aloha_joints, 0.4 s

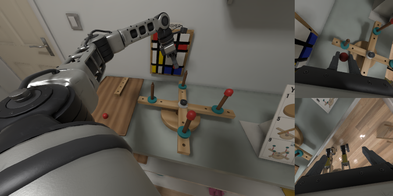R joints 115 49 -92 116 -68 98 -112, 363 -178 269, 0 0 -100, 0 -100 0, 110. L joints 93 60 -80 69 103 -80 144, 567 374 234, 33 -33 -88, -71 -70 0, 27. Torso joints 389. Base. Head 49 41. Camera 95 64 470, 49 57 -66, 76 -65 0
[1.629, 1.039, -1.396, 1.202, 1.801, -1.393, 2.516, 0.25, 2.003, 0.863, -1.602, 2.030, -1.185, 1.710, -1.951, 1.00, 0.389, 0.000, 0.000, 0.000, 0.859, 0.721]

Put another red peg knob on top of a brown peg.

[1.651, 0.960, -1.415, 1.190, 1.795, -1.381, 2.567, 0.00, 1.998, 0.865, -1.605, 2.035, -1.191, 1.704, -1.950, 1.00, 0.392, 0.000, 0.000, 0.000, 0.859, 0.721]
